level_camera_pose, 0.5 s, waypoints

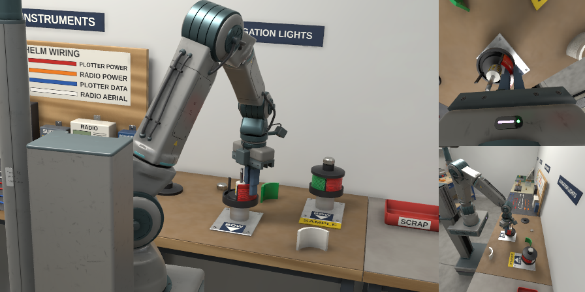R 102 503 1331, 0 100 0, 62 0 -78, 7. Camera 601, 1 28 96, 100 -4 0
R526626583500600500562500422007

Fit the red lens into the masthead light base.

R526626583500600500562500422017
